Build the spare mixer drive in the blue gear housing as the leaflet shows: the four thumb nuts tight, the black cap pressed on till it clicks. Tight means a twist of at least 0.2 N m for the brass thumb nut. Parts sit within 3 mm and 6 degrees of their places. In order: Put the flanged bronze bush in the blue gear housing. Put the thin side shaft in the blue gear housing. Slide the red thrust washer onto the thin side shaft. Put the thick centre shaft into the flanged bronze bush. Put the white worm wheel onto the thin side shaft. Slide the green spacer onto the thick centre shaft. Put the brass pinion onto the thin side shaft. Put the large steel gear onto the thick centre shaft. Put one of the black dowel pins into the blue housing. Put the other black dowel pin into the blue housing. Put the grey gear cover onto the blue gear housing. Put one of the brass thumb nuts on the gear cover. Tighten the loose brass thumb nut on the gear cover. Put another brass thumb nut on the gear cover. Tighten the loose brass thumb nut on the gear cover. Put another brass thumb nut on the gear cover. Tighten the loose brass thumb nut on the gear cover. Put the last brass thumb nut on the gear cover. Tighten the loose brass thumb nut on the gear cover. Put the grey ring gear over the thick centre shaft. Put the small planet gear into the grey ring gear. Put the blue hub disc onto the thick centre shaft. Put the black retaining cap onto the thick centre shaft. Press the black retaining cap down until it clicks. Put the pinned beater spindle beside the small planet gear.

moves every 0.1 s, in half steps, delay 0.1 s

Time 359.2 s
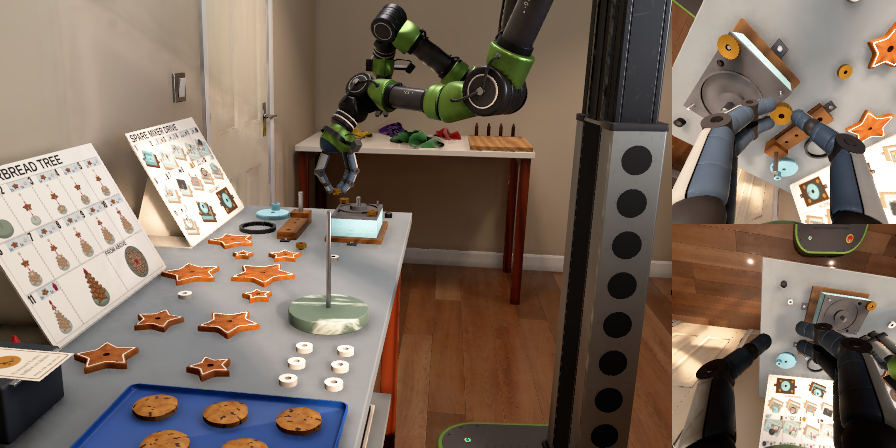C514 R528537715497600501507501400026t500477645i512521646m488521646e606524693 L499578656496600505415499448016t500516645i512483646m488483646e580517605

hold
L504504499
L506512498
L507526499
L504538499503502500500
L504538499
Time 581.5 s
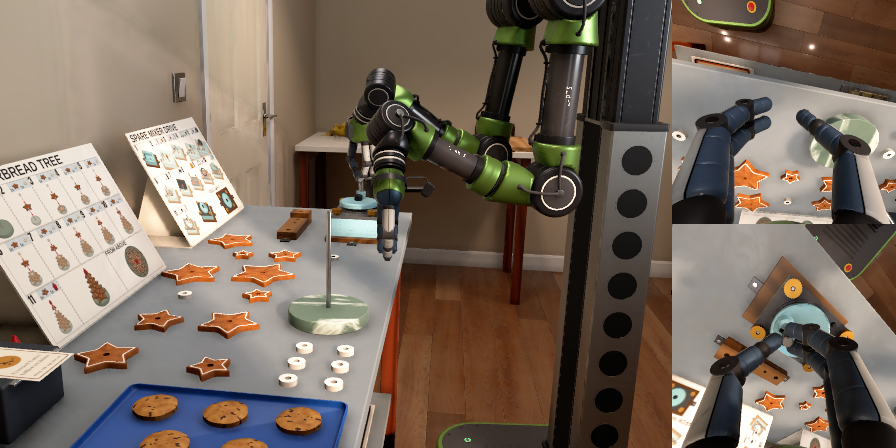C514 R514576680500600500559500419003t500489646i512510647m488510647e597562688 L524589560500600500495500400027t500522646i512479646m488479646e606563582

Rt500501500i500499500m500499500
Rt500500501i500500501m500500501
Rt500498500i500502500m500502500
Rt500497500i500503500m500503500
Rt500496499i500504499m500504499
Rt500495500i500505500m500505500
Rm500504500
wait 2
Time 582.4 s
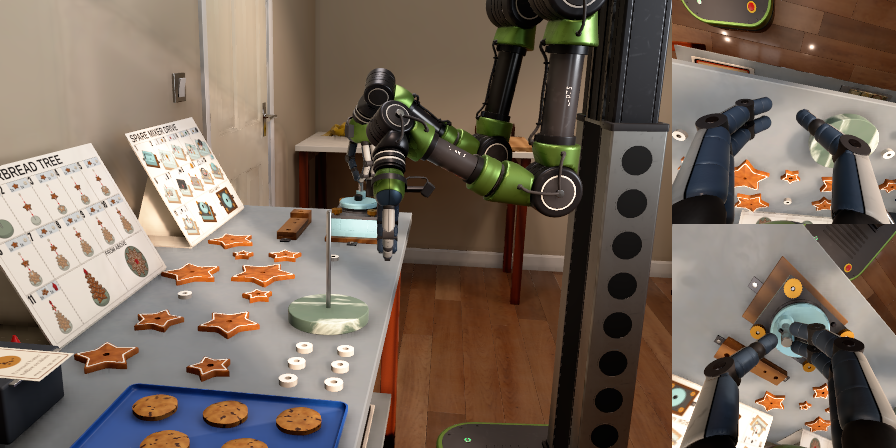C514 R514576680500600500559500419015t500484645i512515646m488515647e596562688 L524589560500600500495500400027t500522646i512479646m488479646e606563582

Rt500499500
R501496502
R501492502
R501484502
R503476500
R503470500
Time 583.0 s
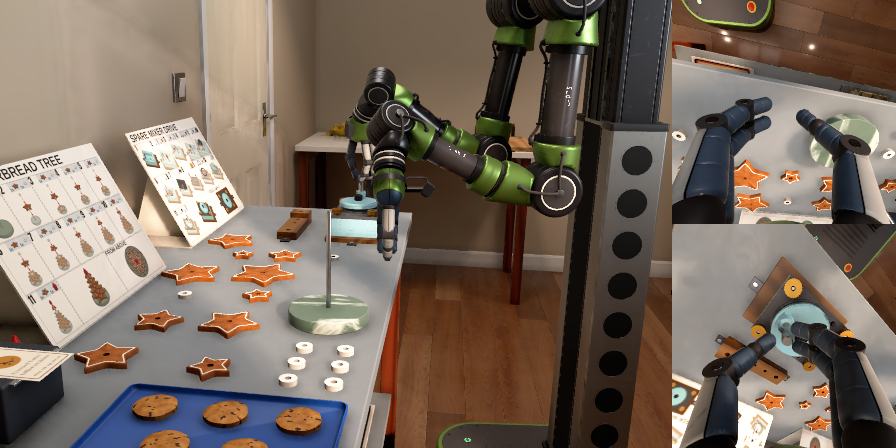C514 R514575680500600500559500419016t500482645i512516646m488516647e596562688 L524589560500600500495500400027t500522646i512479646m488479646e606563582

R503468500
R502472499
R502478499
hold
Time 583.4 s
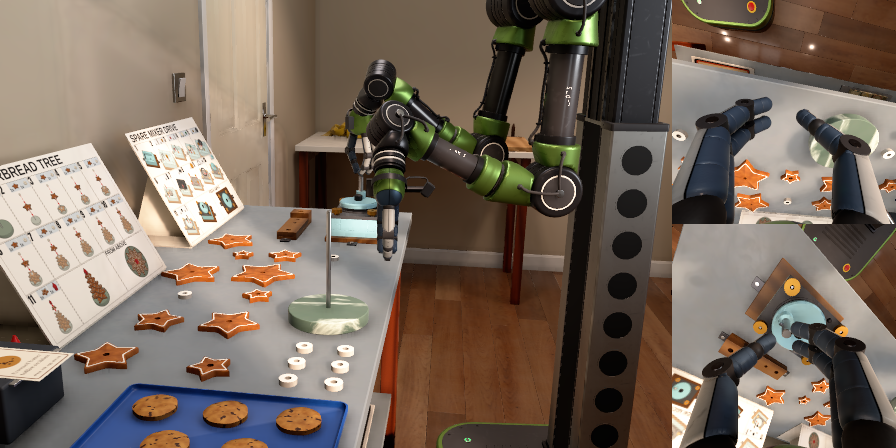C514 R514570680500600500559500419016t500482645i512516646m488516647e594562687 L524589560500600500495500400027t500522646i512479646m488479646e606563582

R501494502
hold
hold
hold
R503488500501500502500t500496500i500505500m500504500
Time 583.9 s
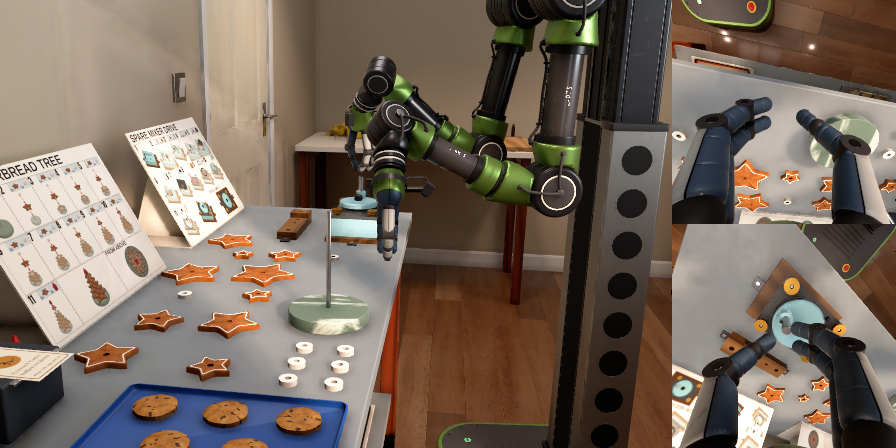C514 R514569680500600500559500419016t500482645i512516646m488516647e593561687 L524589560500600500495500400027t500522646i512479646m488479646e606563582

R503478500501498504500t500487500i500513500m500513500
R503458500504496507500t500480500i500521500m500521500
R503442500505494512500t500483500
R504422499507492517500
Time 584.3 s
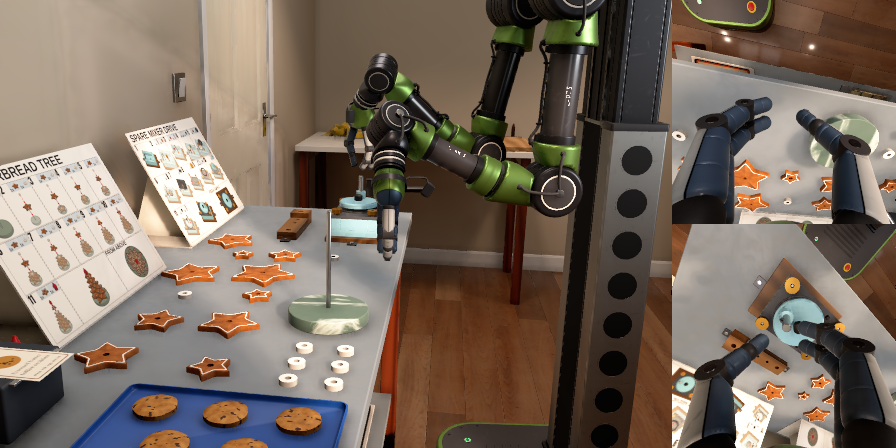C514 R514566680499600501559501419039t500471646i512527647m488527647e592561687 L524589560500600500495500400027t500522646i512479646m488479646e606563582

R506410500511490522500
R506410500511490522500
R506418500509492519500
R504436499506494513500
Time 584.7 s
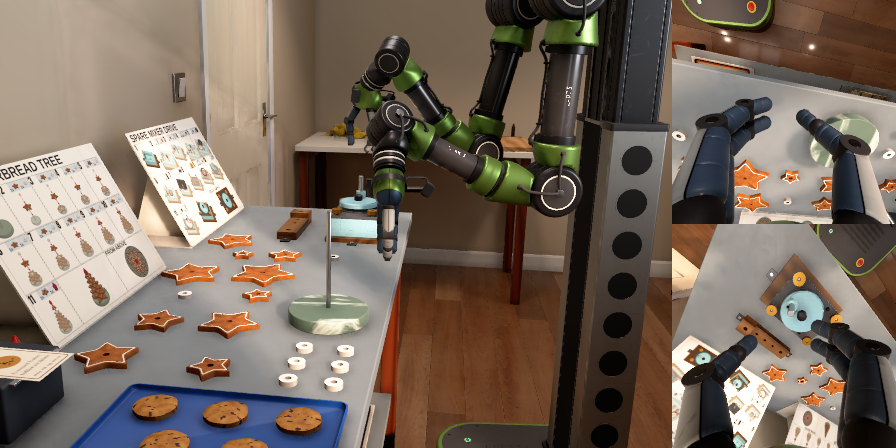C514 R514553680488599506563512423059t500461646i512537646m488537647e589561685 L524589560500600500495500400027t500522646i512479646m488479646e606563582

R503456500
R503474500501498504500
hold
hold
